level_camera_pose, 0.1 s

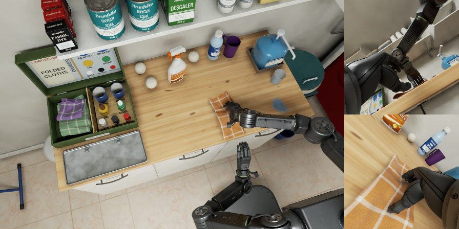R 309 1165 461, -1 100 2, -26 -2 96, 81, tips 13 -6 104, 18 89 104, 3 89 105, -10 91 102, -24 88 86. L 365 1150 287, -9 7 99, 1 100 -7, 39, tips 13 -13 105, 18 -65 105, 3 -65 105, -11 -66 102, -23 -67 91. Base. Camera 2077, 1 93 37, 100 -1 0
R577791365499600502474498596081t500500500i500500500m500500500r500500500l500500500 L591788322491507599501600493039t500500500i500500500m500500500r500500500l500500500 B500500500

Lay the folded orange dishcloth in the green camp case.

R577792365499600502474498596081i500500501m499498500r500499500l500499500 L590788326490505599501600495040
